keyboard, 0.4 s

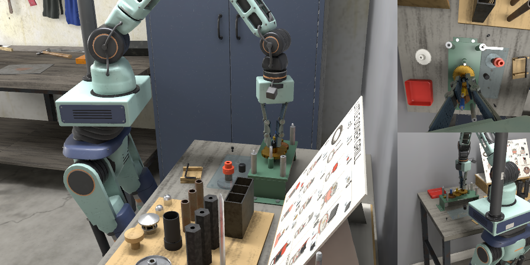R 190 533 1203, 0 100 0, -100 0 -2, 14. Base. Camera 672, -2 38 92, 100 5 0

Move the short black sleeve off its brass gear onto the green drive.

> a4 r32 s5 x14
